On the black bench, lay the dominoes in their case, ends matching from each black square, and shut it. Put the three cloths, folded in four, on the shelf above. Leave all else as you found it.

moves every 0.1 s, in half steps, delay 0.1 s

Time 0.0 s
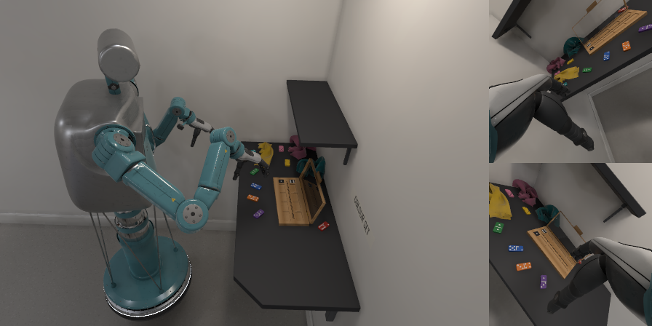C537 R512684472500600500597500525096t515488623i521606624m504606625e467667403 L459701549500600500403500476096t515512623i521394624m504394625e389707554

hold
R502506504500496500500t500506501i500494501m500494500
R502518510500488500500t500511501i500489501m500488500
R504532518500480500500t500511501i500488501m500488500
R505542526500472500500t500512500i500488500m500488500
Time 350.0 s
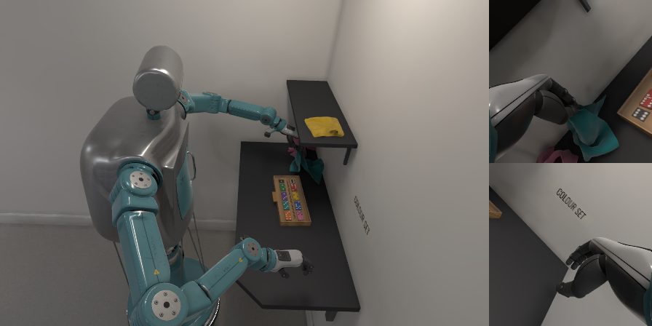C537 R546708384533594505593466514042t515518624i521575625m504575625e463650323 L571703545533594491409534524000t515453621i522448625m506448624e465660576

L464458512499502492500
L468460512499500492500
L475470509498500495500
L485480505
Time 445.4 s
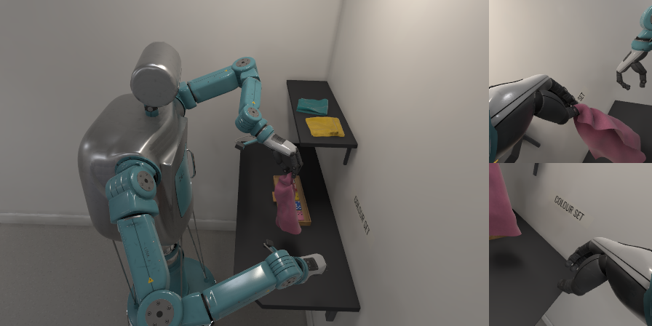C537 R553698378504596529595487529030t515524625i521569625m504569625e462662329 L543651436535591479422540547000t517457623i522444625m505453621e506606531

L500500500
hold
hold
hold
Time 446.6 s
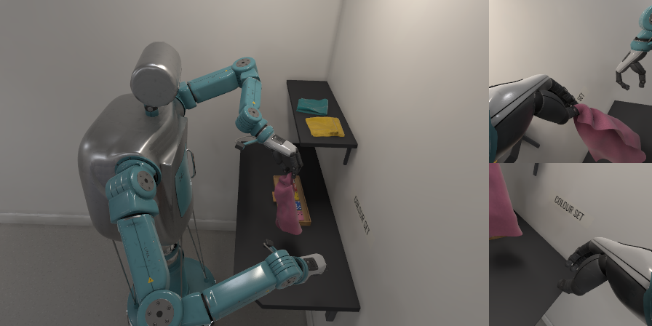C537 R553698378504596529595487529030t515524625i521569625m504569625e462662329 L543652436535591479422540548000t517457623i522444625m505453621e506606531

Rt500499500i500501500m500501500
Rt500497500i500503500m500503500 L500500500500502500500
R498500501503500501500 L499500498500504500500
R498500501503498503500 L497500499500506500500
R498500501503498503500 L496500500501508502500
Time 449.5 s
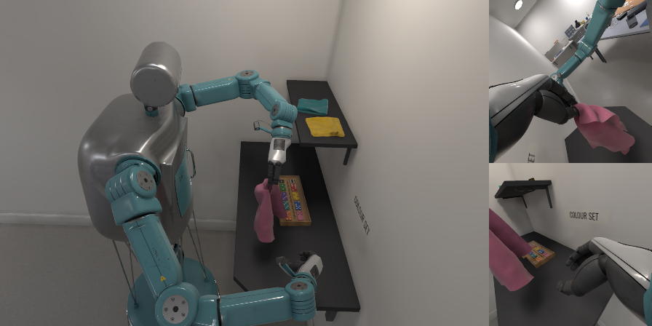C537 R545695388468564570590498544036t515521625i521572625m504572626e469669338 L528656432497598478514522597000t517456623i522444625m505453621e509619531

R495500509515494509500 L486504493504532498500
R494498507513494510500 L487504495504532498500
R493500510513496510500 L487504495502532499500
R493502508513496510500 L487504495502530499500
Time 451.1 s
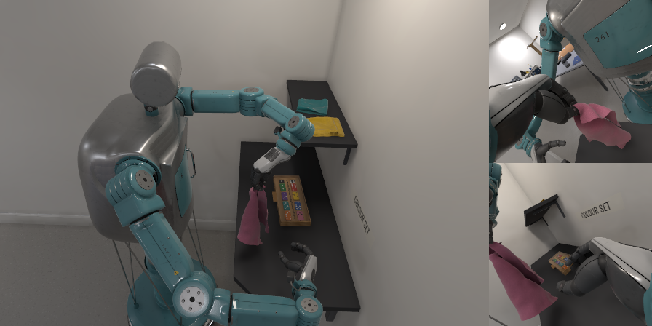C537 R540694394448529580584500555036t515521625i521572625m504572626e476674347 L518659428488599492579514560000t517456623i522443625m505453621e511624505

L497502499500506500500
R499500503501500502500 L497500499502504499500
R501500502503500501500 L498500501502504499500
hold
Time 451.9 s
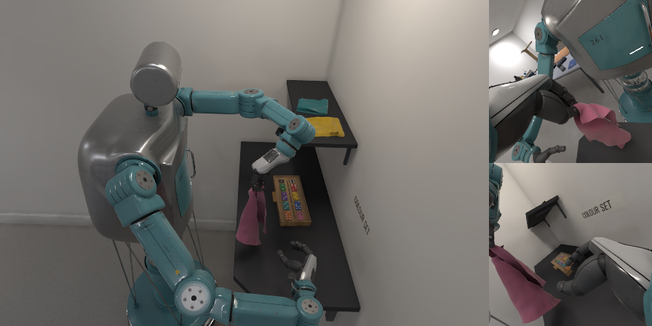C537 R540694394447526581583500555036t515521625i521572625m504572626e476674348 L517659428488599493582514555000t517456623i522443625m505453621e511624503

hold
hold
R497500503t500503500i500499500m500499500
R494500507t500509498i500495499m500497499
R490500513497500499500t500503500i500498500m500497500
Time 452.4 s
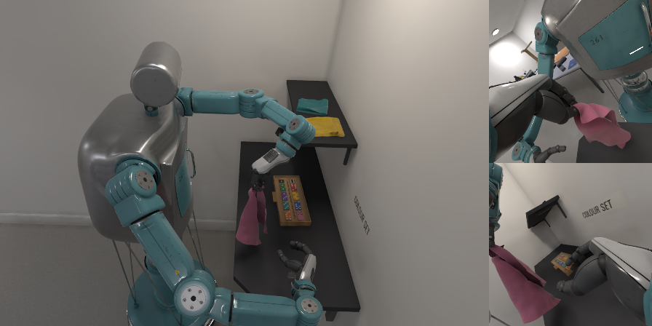C537 R540694395446526580583500555034t515522625i521572625m504572625e476674348 L517659428488599493582514555000t517456623i522443625m505453621e511624503

R487500521t500505499i500497499m500498499
R482500528497500499500t501511498i500493499m500496499
R478500534497500499500t500498500i500500501m500499500
R475500537497500499500t500495501i500502501m500501501
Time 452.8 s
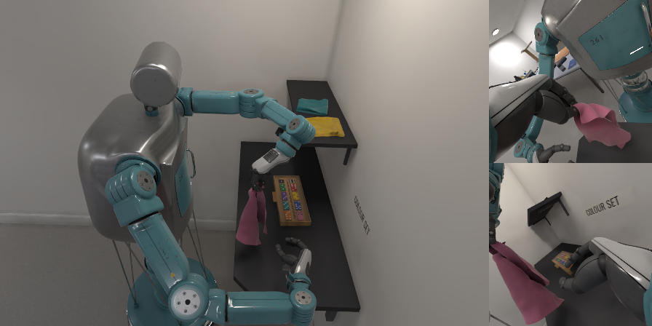C537 R537694400447528580583500555020t516532623i521566624m504568624e472676347 L517659428488599493582514555000t517456623i522443625m505453621e511624503

R474500540497500499500m500502501e475508489
R474502540497500497500e478506490
R474504540e480508494
R475508537
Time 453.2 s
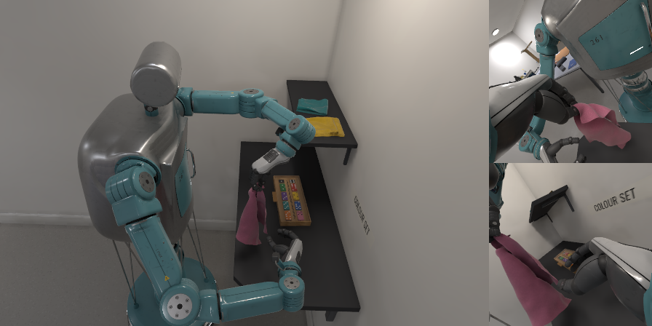C537 R531694408447531579583500556030t515525624i521569625m504569625e467678345 L517659428488599493582514555000t517456623i522443625m505453621e511624503

R478510534
R480510529
R485508524
R489506516
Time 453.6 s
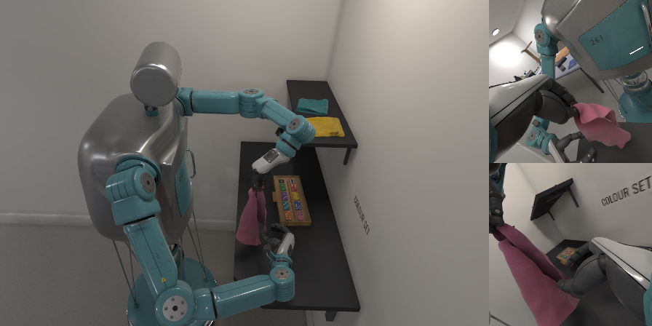C537 R526696415447531579583500556030t515525624i521569625m504569625e464681345 L517659428488599493582514555000t517456623i522443625m505453621e511624503

R493504510
hold
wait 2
R499500503t500506500i500495500m500495500
R497500503
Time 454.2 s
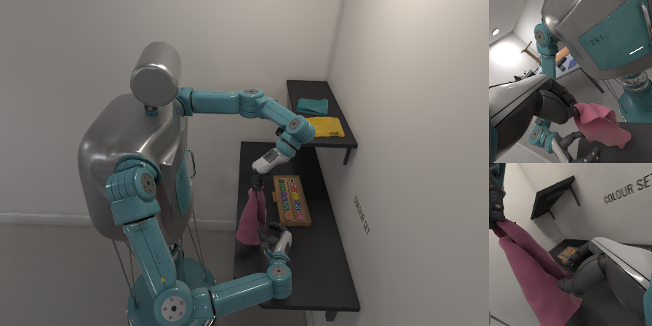C537 R525697417447531579583500556030t515525624i521569625m504569625e462682345 L517659428488599493582514555000t517456623i522443625m505453621e511624503

R495500504i500495500m500495500
R497500503t500504500i500495500m500495500
Rt500504500i500495500m500495500
Rt500504500i500494500m500495500
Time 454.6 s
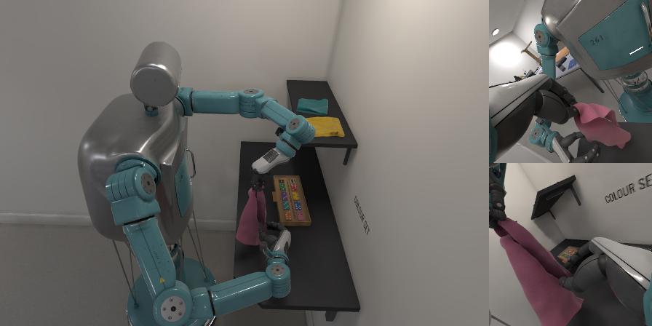C537 R525697418447531579583500556018t515531624i521563626m504564625e462682345 L517659428488599493582514555000t517456623i522443625m505453621e511624503

Rt500504500i500494500m500495500
Rt500504500i500494500m500495500
Rt500505500i500494500m500494500
Rt500505500i500494500m500494500
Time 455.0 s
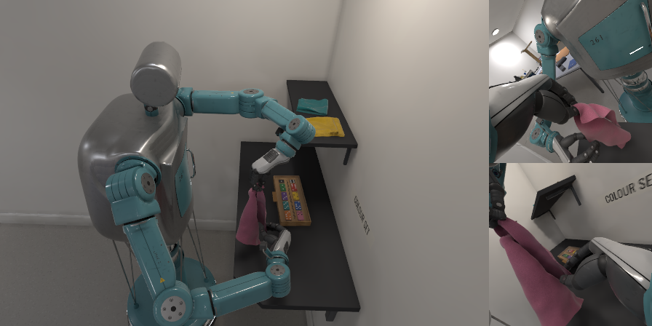C537 R524697418447531579583500556007t516535624i521556626m504557626e462682345 L517659428488599493582514555000t517456623i522443625m505453621e511624503

Rt500505500i500494499m500494500
Rt499505500i500493499m500494500
Rt499507499m500494499
Rt500507499
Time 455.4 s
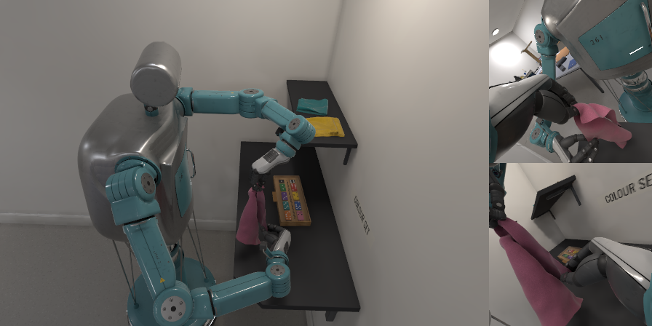C537 R524697418447531579583500556000t515538625i521551626m504551626e462682345 L517659428488599493582514555000t517456623i522443625m505453621e511624503

Rt501519493i498488495m501493496
Rt504534483i497479489m501489493
Rt506544473i496471483m502485490
Rt506543474m500485491
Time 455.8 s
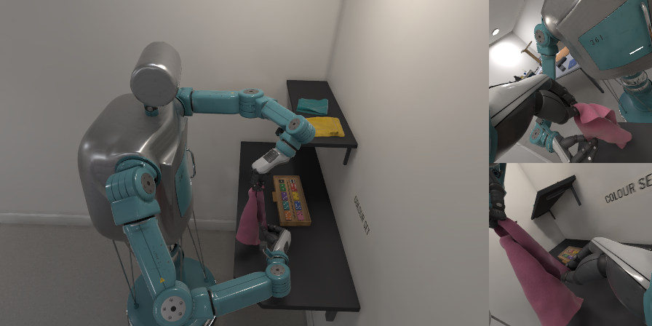C537 R525697418447531579583500556000t515540625i521550626m505548626e462682345 L517659428488599493582514555000t517456623i522443625m505453621e511624503

hold
hold
hold
Rt506540476
hold
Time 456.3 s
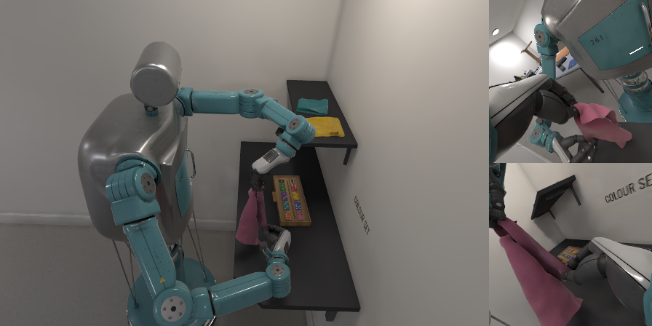C537 R525697418447530579583500556000t515542624i522550625m505546625e462682345 L517659428488599493582514555000t517456623i522443625m505453621e511624503

hold
Rm501488492
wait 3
Rm501490493
hold
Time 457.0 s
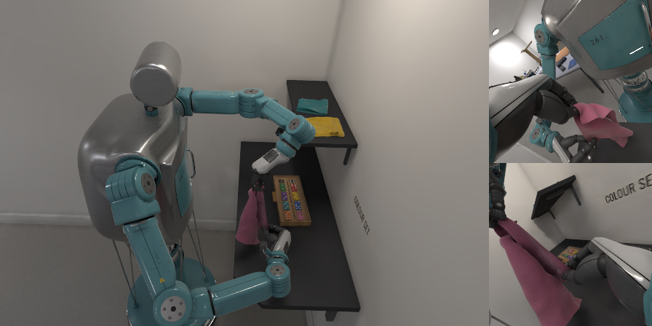C537 R524697418447531579583500556000t516542624i522550626m504544624e462682345 L517659428488599493582514555000t517456623i522443625m505453621e511624503

hold
R500498500497500499500
R502496499497498497500 L500500500500498500500
R504494498496498495500 L498500501
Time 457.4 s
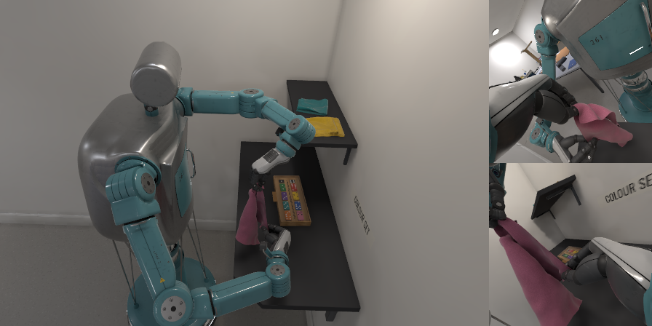C537 R525697418447531579583500556000t516542624i522550626m505544624e462682345 L517659428488599493582514555000t517456623i522443625m505453621e511624503

R506492499493498494500 L496500502499496498500
R510490498492498493500 L495498504499496498500
R511488495489496490500 L495498504502494499500
R514484496488496488500 L495500504502494499500
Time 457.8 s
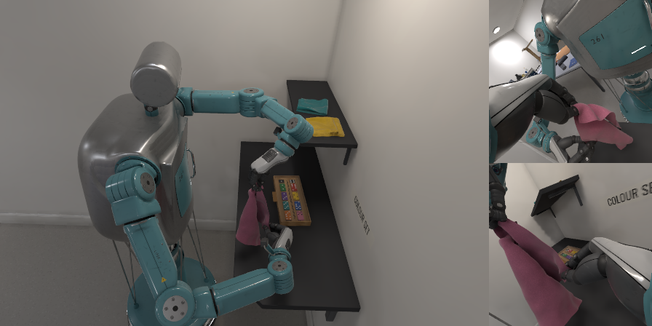C537 R526695418447537576582499557000t517543624i522551626m505543623e464680344 L516659429489599492581513557000t517456623i522443625m505453621e511624505

R514482496485496487500 L495500504502492499500
R515480495484494483500 L494500505502492499500
R517476494481494482500 L495500504501492497500
R520476495481494482500i495470483 L495502504501490497500
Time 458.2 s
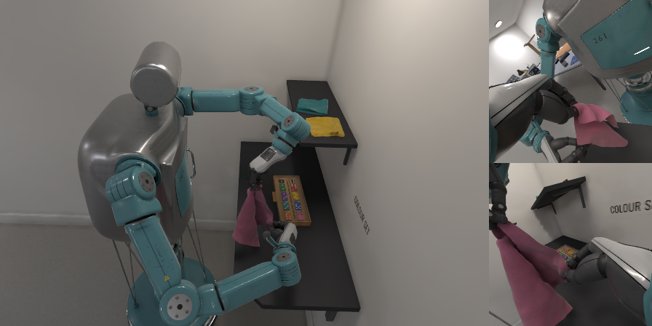C537 R529692416449550570580497560000t517543624i522551626m505542622e468676343 L515659430490599493578512562000t517456623i522443625m505453621e511623508

R522474495480494480500 L495504504502488499500e500490520
R522474495478492479500m501493496 L497504503502488499500
R522472495477492478500 L499506503503490497500
R524472494477492478500 L499506503503488497500
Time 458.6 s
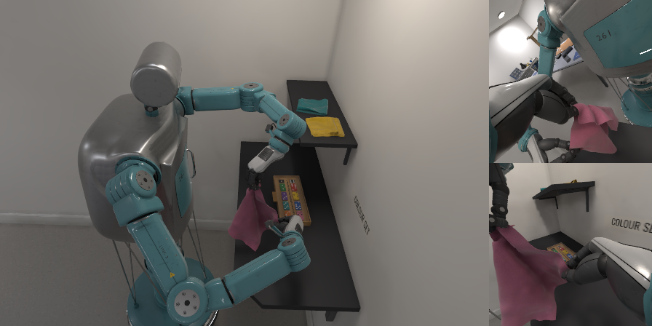C537 R534687415454567558576496565000t517544624i522552626m505541621e474671342 L514660430492600494573510568000t517456623i522443625m505453621e511622512

R524472494477492478500 L498506501503488497500
R522472495477492478500 L500508500501488497500
R522472495476492476500 L503510501502488499500
R522472495476492476500 L503510501504488498500
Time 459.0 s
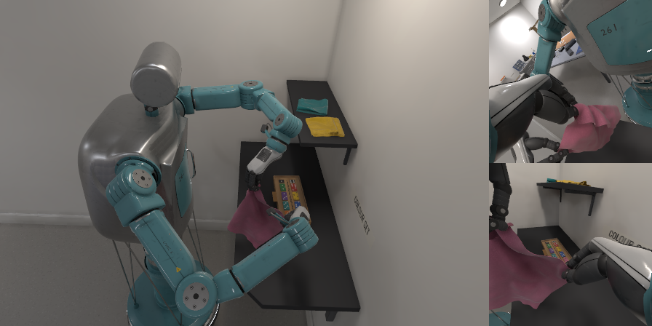C537 R539682413464583543571495570000t516544624i522552626m505540621e479665343 L514661431495600495567507574000t517456623i522443625m505453621e511621515

R522474495477492478500 L502510499503488497500
R522474495478494479500 L503510497501488497500
R520476495478494481500 L504512498501490497500
R518478496480492480500 L505514498504490498500
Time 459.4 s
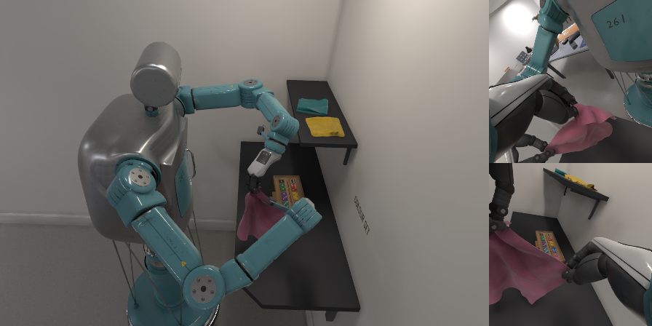C537 R544677411477594526567496574000t517544624i522552626m505540621e484659344 L515663430497600497560504580000t517456623i522443625m505453621e511621516

R516478497481492482500 L505512498504490498500
R515480495484494483500 L505512496501492497500
R515484495485496485500 L506512495501492497500
R512486497485496487500 L507512497502492499500
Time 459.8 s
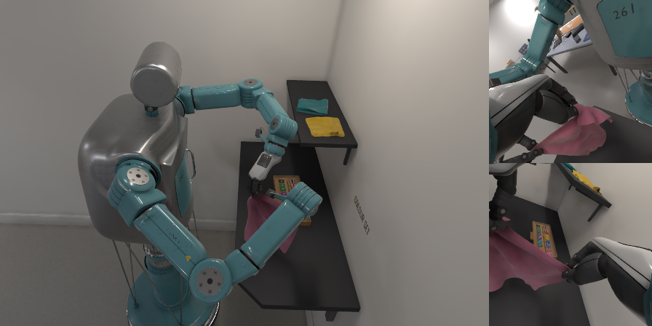C537 R548672410489599511562498578000t517544624i522552626m505540621e488655345 L516666430499600498554502584000t517456623i522443625m505453621e511621517

R510486498488496488500 L505508496502494499500
R510490498491496491500 L503508497502496499500
R508492499492498493500 L502506499500496500500
R505496498 L502504499
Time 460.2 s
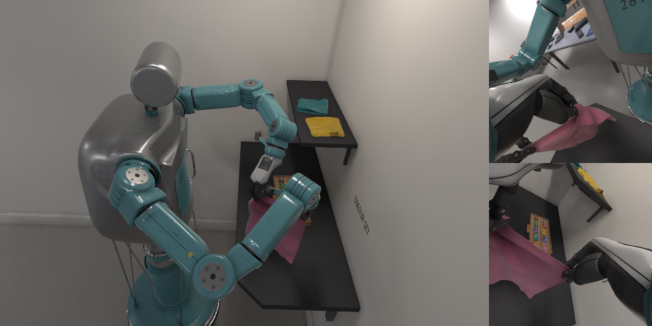C537 R551670409498600502560500580000t517544624i522552626m505540621e490652346 L518668429500600499550500587000t517456623i522443625m505454621e511621516

R504496498497500497500 L500504500500498500500
hold
hold
hold
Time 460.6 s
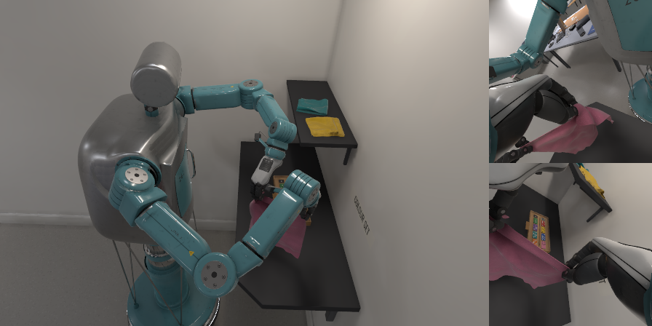C537 R552669408500600499559501581000t517544624i522552626m505540621e490651346 L518669429500600499548501587000t517456623i522443625m505453621e511621516

hold
hold
hold
hold
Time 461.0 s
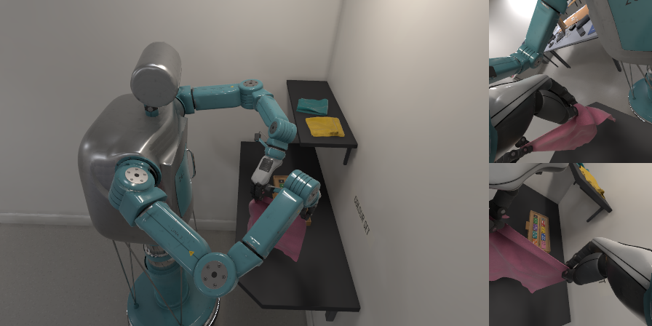C537 R552669409500600499559501581000t517544624i522552626m505540621e490651346 L518669429500600499548501587000t517456623i522443625m505453621e511621516

hold
hold
hold
hold
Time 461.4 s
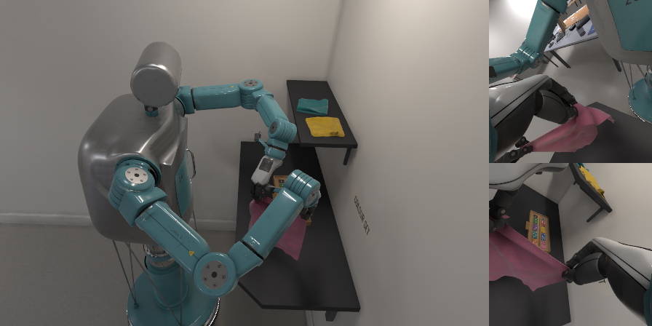C537 R552669409500600499559501581000t517544624i522552626m505540621e490651346 L518669429500600499548501587000t517456623i522443625m505453621e511621516

hold
hold
hold
hold
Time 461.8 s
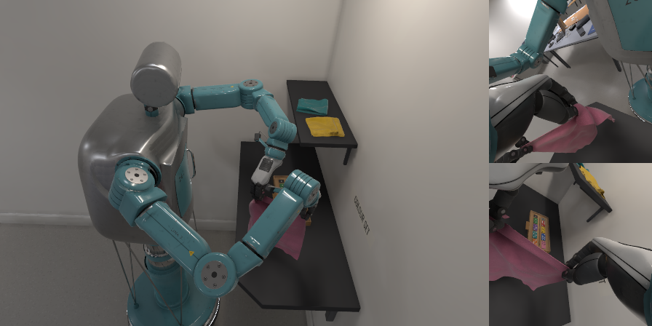C537 R552669409500600499559501581000t517544624i522552626m505540621e490651346 L518669429500600499548501587000t517456623i522443625m505453621e511621516

hold
hold
hold
hold
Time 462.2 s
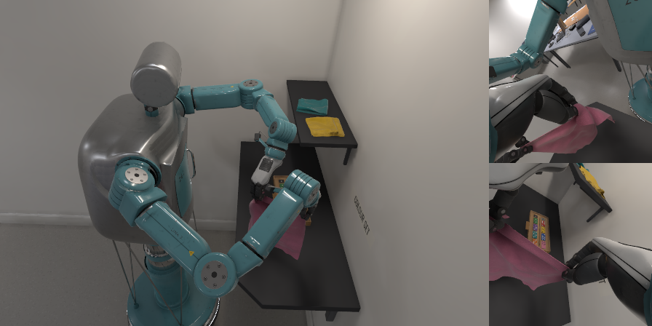C537 R552669409500600499559501581000t517544624i522552626m505540621e490651346 L518669429500600499548501587000t517456623i522443625m505453621e511621516

hold
hold
hold
hold
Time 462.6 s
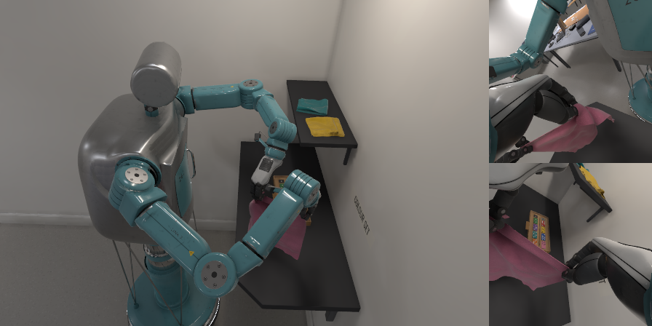C537 R552669409500600499559501581000t517544624i522552626m505540621e490651346 L518669429500600499548501587000t517456623i522443625m505453621e511621516

hold
hold
hold
hold
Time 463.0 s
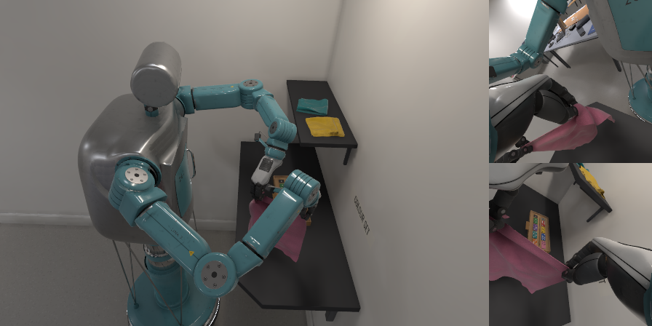C537 R552669409500600499559501581000t517544624i522552626m505540621e490651346 L518669429500600499548501587000t517456623i522443625m505453621e511621516

hold
hold
hold
hold
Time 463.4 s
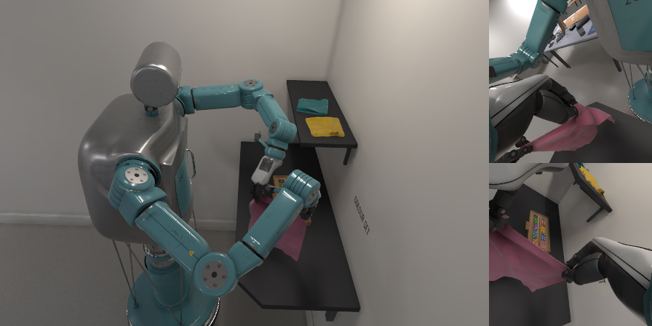C537 R552669409500600499559501581000t517544624i522552626m505540621e490651346 L518669429500600499548501587000t517456623i522443625m505453621e511621516

hold
hold
Lt502471484i497524488m499503498
Lt501478489i497520492m499501500
Lt500485493i498515494m499498501
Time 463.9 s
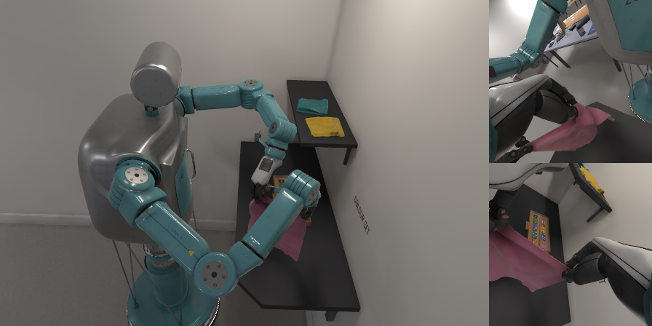C537 R552669409500600499559501581000t517544624i522552626m505540621e490651346 L518669429500600499548501587000t517456623i522443625m505454621e511621516

Lt500492497i500511496m500496502
Lt500495498i503509497m500496502
Lt498497500i501507498m500496503
Lt498499500i500506498
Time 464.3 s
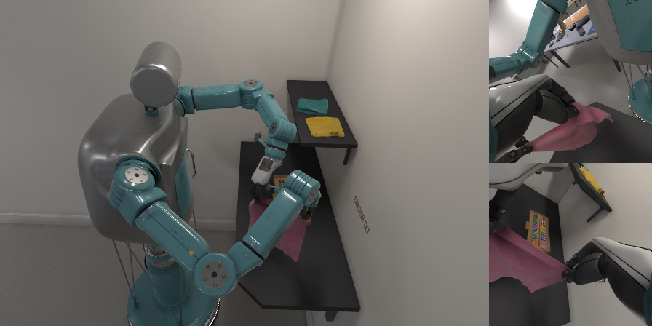C537 R552669408500600499559501581000t517544624i522552626m505540621e490651346 L518669429500600499548501588000t518456623i521443626m504450622e511621516

Lt498499500i500505499
hold
Lt499499500i500504499
hold
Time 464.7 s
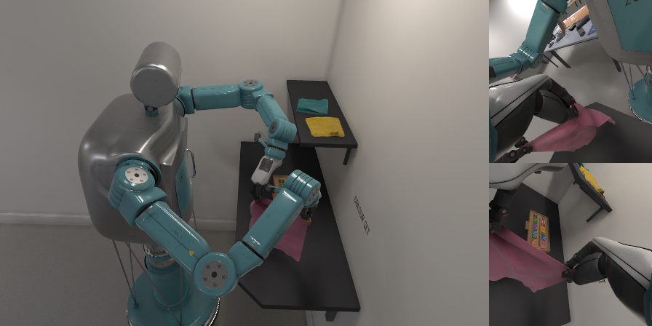C537 R552669408500600499559501580000t517544624i522552626m505540621e490651346 L518669429500600499548501587000t516458624i521445626m504448624e511621516

hold
L496500502
L495500504
L494498505
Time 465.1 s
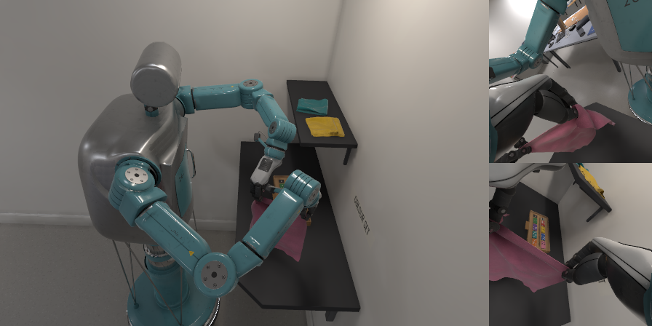C537 R552669408500600499559500580000t517544624i522552626m505540621e490651346 L517669429500600499548501587000t515459624i521445626m504448625e511621517

L492500506e498488505
L489500505e498488505
L489500505e499496507
L492500506
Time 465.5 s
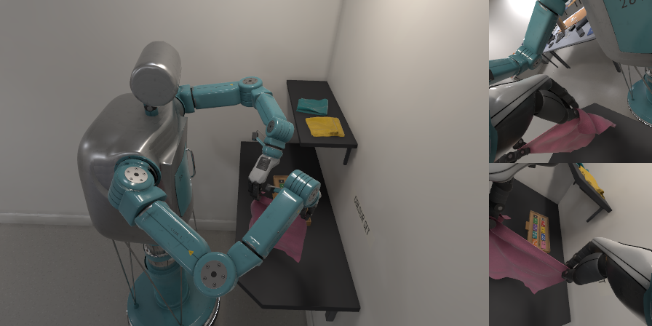C537 R552669408500600499559500580000t517544624i522552626m505540621e490651346 L516669430500600499549501587000t514460625i521446625m504448625e511620518

L494500507
L492500506
L491500504
L493500503
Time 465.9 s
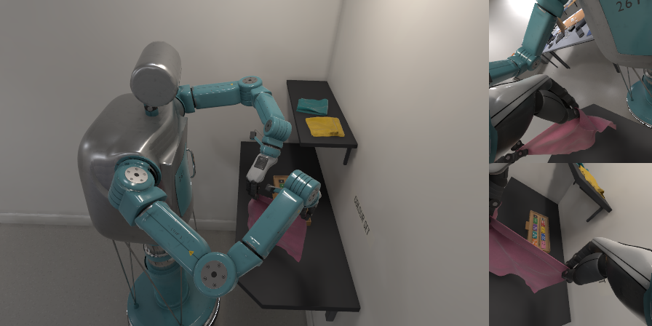C537 R552669408500600499559500580000t517544624i522552626m505540621e490651346 L514669431500600499548501587000t514460625i521447625m504447625e511620520

hold
hold
hold
hold
